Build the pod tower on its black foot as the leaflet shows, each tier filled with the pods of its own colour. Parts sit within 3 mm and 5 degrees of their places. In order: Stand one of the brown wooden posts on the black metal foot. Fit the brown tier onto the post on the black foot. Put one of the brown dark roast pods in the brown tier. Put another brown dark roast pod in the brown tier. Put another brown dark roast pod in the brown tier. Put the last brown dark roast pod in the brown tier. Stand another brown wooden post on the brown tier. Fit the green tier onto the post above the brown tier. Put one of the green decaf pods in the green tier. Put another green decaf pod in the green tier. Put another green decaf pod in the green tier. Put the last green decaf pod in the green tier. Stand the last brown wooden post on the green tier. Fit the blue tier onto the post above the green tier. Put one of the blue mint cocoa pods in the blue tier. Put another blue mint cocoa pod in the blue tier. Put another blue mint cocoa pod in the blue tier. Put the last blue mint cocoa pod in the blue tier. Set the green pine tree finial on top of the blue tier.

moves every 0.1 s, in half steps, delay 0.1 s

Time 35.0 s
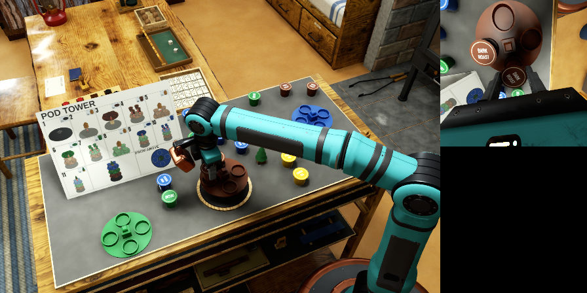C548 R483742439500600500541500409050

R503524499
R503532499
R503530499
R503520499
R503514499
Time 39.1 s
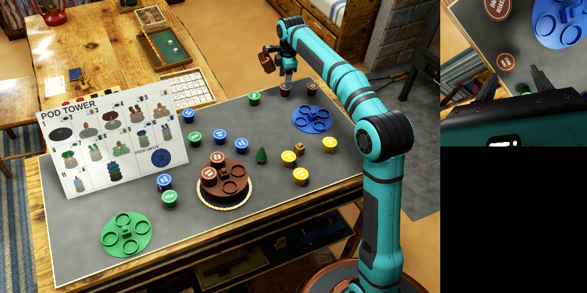C548 R555751558500600499515499401068

R505510507502500500500
hold
hold
hold
hold
hold
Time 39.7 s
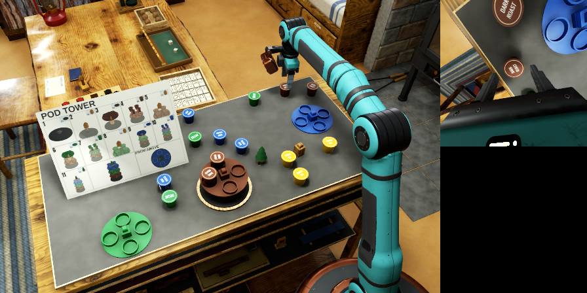C548 R557754561500600500514500401068

R499498496
R497498495
hold
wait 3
R501516496
R501534496
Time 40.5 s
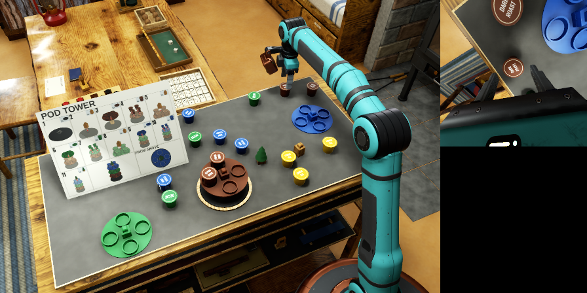C548 R557754561500600500514500401068

R500546498
R500544498
R500534498
R500524498
hold
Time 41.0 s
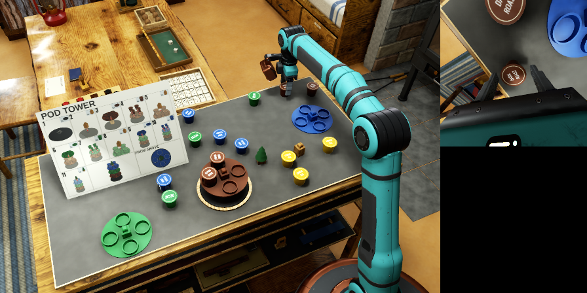C548 R557763561500600500514500401068

hold
hold
R498498498500500500480
hold
hold
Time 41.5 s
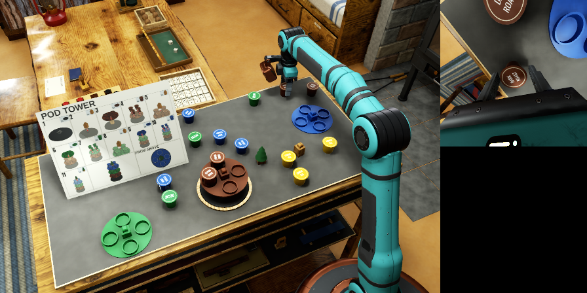C548 R557764561500600500514500401052

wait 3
R501482496
R499462494
R490436474
R477420448
R460418411
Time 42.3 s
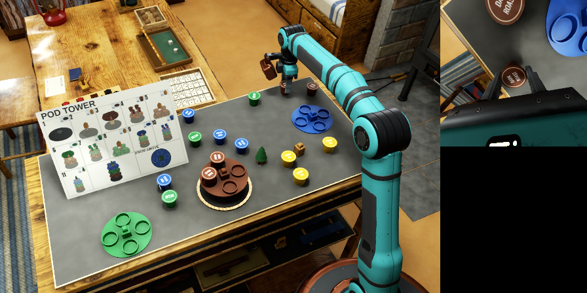C548 R557760560500600500514500401050

R448426383
R439444364
R435458353
R433470349
R433476349
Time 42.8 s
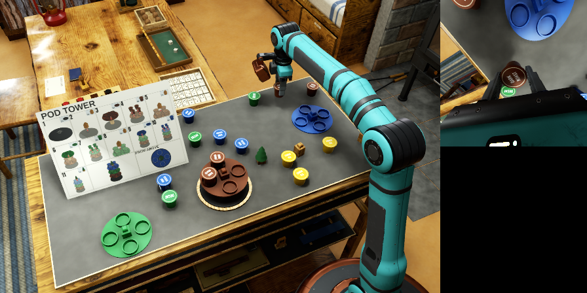C548 R546747538500600500514500401050

R433478349
R433480349
R434480347
R434480347
R433478349
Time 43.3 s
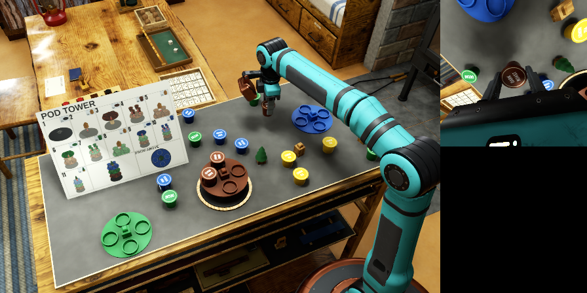C548 R533743508500600500514500401050

R433478349
R433480349
R433480349
R433484349
R435486351
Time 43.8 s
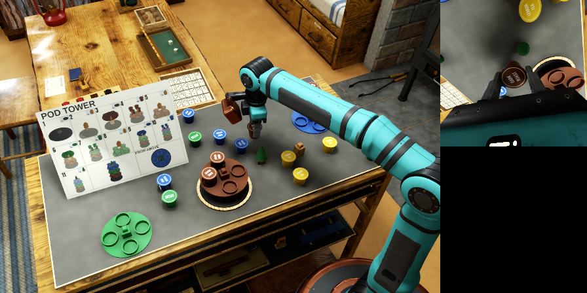C548 R519739477500600500514500401050

R439496362
R449506381
R462518416
R477524448
R490518474
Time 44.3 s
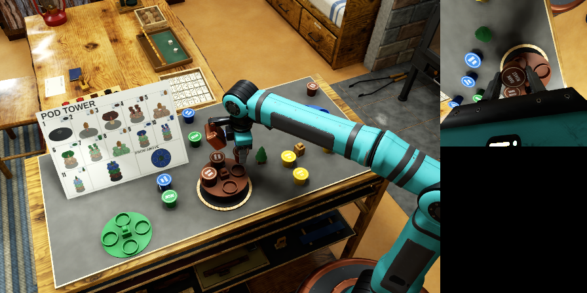C548 R507739451500600500514500401050

hold
R501502496500500500500
hold
hold
hold
